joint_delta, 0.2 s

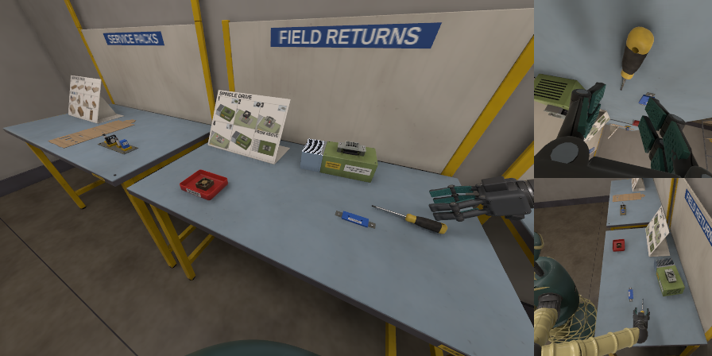R joints 165 44 -6 115 16 -43 77, 651 -330 99, 25 73 -64, -95 32 0, 62. Torso joints 411. Base. Camera 134 25 475, 77 24 -59, 30 -95 0

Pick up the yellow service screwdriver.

R476515507495489504485500 T501
